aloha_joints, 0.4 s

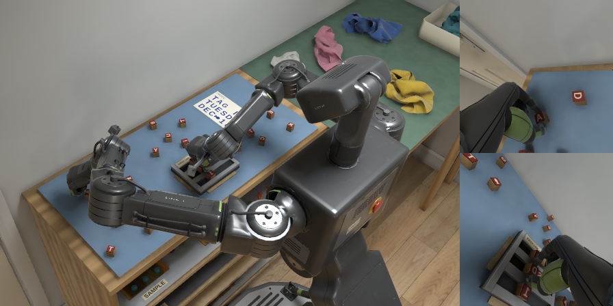R joints 84 7 -102 104 -135 97 -86, 443 20 55, 1 -24 -97, 100 2 1, 7, tips 16 31 124, 16 60 125, 7 45 62, -10 43 56, -22 42 51. L joints 97 40 -122 83 59 -65 102, 599 327 39, 0 -1 -100, -70 -71 0, 9, tips 15 -29 124, 16 -61 126, 7 -44 74, -10 -41 66, -21 -39 60. Torso joints 385. Base. Camera -298 727 1203, 46 -51 -73, -70 -71 6
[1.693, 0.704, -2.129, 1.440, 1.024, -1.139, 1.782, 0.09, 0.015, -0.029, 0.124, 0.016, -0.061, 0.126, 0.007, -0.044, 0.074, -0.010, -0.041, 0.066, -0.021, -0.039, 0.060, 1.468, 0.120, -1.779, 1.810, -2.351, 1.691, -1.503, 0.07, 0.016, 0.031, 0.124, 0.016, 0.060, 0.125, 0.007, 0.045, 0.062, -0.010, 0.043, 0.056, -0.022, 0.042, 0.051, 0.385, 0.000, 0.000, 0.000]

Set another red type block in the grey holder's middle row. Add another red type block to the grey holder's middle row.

[1.693, 0.703, -2.128, 1.438, 1.024, -1.138, 1.782, 0.00, 0.016, -0.042, 0.120, 0.018, -0.048, 0.121, 0.007, -0.044, 0.071, -0.010, -0.041, 0.063, -0.020, -0.039, 0.057, 1.462, 0.120, -1.785, 1.807, -2.358, 1.685, -1.501, 0.00, 0.017, 0.045, 0.120, 0.018, 0.045, 0.121, 0.007, 0.045, 0.062, -0.011, 0.042, 0.056, -0.021, 0.042, 0.051, 0.385, 0.000, 0.000, 0.000]
